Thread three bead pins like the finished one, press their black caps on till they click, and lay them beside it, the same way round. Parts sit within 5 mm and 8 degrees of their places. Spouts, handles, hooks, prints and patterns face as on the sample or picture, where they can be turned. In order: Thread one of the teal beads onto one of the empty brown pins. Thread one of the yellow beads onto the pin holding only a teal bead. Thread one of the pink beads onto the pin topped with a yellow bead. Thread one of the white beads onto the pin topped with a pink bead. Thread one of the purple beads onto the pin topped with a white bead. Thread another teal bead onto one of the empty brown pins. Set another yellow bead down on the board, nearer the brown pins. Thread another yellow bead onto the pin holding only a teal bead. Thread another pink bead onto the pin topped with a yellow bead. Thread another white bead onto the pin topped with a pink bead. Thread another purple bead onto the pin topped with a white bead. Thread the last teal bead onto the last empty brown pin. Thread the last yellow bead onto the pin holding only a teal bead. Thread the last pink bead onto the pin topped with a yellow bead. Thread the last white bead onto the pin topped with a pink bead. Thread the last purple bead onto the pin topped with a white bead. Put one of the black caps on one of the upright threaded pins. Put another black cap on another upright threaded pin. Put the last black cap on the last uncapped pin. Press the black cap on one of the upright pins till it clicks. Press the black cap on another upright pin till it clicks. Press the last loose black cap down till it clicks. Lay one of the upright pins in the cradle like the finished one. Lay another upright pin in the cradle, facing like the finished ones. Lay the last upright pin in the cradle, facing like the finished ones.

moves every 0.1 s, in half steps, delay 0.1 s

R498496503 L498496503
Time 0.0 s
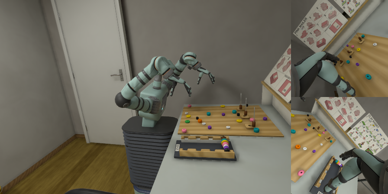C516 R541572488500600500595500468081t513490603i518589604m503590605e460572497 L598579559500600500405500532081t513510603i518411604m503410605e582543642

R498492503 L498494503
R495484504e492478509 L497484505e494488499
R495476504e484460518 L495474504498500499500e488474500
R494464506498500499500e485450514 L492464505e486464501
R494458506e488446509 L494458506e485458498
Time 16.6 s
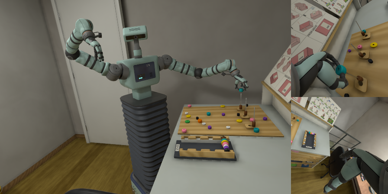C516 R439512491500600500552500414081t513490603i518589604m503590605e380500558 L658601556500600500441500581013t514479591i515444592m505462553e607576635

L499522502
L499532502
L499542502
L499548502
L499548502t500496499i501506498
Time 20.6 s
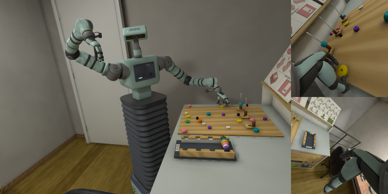C516 R439512491500600500552500414081t513490603i518589604m503590605e380500558 L637637584500600500441500581026t513487591i513434591m505463562e589596667

L500502500t500495500i500501500
Lt500497499i500502499m500500499
Lt499504500i500501500m500501500
Lt500502500i501505500m500500499
Lt500499500i501506499m500500497
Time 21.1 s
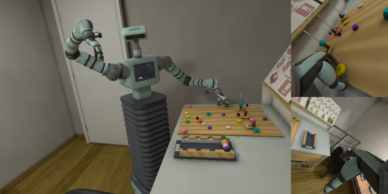C516 R439512491500600500552500414081t513490603i518589604m503590605e380500558 L637638584500600500441500581019t513483590i514438591m505463562e589597667

L499494502t500495499i501507498m500500497
L500476500t501494498i501506498m500500497
L505454496t501493499i501506499m500500497
L517432480
L527418463t500494499m500500497
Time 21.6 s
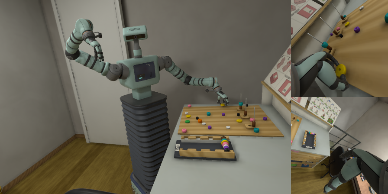C516 R439512491500600500552500414081t513490603i518589604m503590605e380500558 L638633583500600500441500581017t514483590i514442591m505463558e591595667

L536414452
L542414446
L543414444i501507498m500500498
L541414443e533462426
L543418444
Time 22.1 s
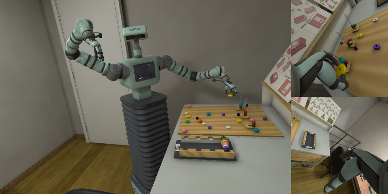C516 R439512491500600500552500414081t513490603i518589604m503590605e380500558 L648611570499600500441499581017t514482591i514441592m505463555e603584652

L541426448t500495498i501507497m500499499
L529458459
L518492474
L509504489
hold
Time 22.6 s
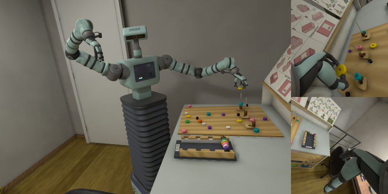C516 R439512491500600500552500414081t513490603i518589604m503590605e380500558 L658597557499600501441499581017t514482591i514442592m505462553e608575635

hold
hold
L499508502
L500520500
L500524500
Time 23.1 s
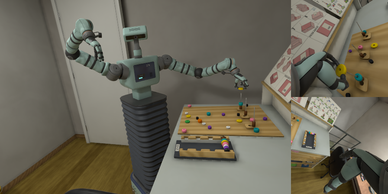C516 R439512491500600500552500414081t513490603i518589604m503590605e380500558 L658599557500600500441500581017t514482591i514442592m505462553e608576635

L500524500
L499522502
L499520502
L499528502
L499538502
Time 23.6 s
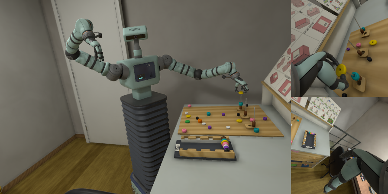C516 R439512491500600500552500414081t513490603i518589604m503590605e380500558 L659606556500600500441500581017t514482591i514442592m505462553e606579635

L499546502
L499546502t500496498i501505498
L499538502t500499500i500502500
L498528503t500501500i500499500
L498516503t500502500i500499500
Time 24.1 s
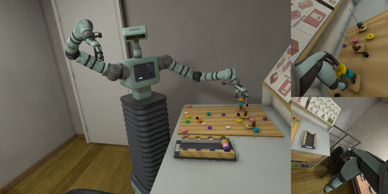C516 R439512491500600500552500414081t513490603i518589604m503590605e380500558 L659618556500600500441500581018t514482591i514441592m505462553e604583634

L499504502t500502500i500499500
Lt500503500i500498500
Lt499506500i499494500m500500501
Lt499504499m500501505
Lt499502499i499496499m500500505
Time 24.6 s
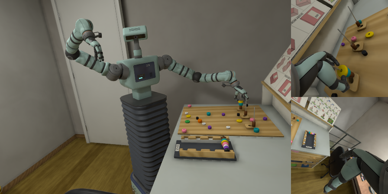C516 R439512491500600500552500414081t513490603i518589604m503590605e380500558 L659620556500600500441500581024t514486591i514438592m505462553e603584634

L499494502m500500505
L501478503t500499500m500500505
L501458503
L498436503
L495422504
